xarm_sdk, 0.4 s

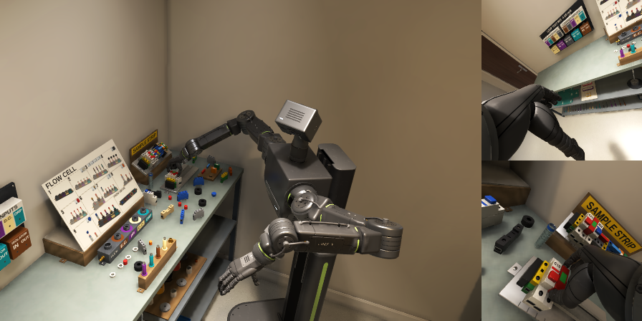R 460 -557 73, 4 2 -100, 83 -55 2, 23, tips 12 16 103, 11 65 104, 6 38 52, -9 36 47, -19 35 43. L 358 469 350, 0 0 -100, -100 0 0, 81, tips 13 10 103, 18 -89 104, 3 -90 105, -11 -90 102, -24 -88 86. Base. Camera 589 1232 1193, -22 -84 -49, -97 21 8
right.set_servo_cartesian([459.9, -557.5, 73.1, 178.8, -1.9, 56.6])
right.set_gripper_position(243)
right.move_thumb(11.7, 15.8, 103.5)
right.move_index(11.5, 65.3, 104.0)
right.move_middle(5.5, 37.5, 52.4)
right.move_ring(-8.6, 35.9, 46.8)
right.move_little(-18.7, 35.5, 43.1)
left.set_servo_cartesian([357.6, 469.3, 350.0, -179.9, -0.2, -90.0])
left.set_gripper_position(850)
left.move_thumb(12.6, 10.3, 103.3)
left.move_index(17.8, -89.0, 104.3)
left.move_middle(3.3, -89.5, 105.3)
left.move_ring(-10.6, -90.1, 102.1)
left.move_little(-23.7, -87.9, 85.8)
base.move(0.0, 0.0, 0.0)

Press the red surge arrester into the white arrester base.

right.set_servo_cartesian([461.5, -559.3, 76.2, 179.4, -1.6, 56.4])
right.set_gripper_position(125)
right.move_thumb(11.7, 14.5, 103.6)
right.move_index(11.4, 66.5, 104.1)
right.move_middle(5.5, 37.0, 53.2)
right.move_ring(-8.7, 35.9, 46.5)
right.move_little(-18.4, 35.6, 43.2)
left.set_servo_cartesian([362.2, 465.5, 350.6, -180.1, 0.0, -90.0])
base.move(0.0, -0.1, 0.0)
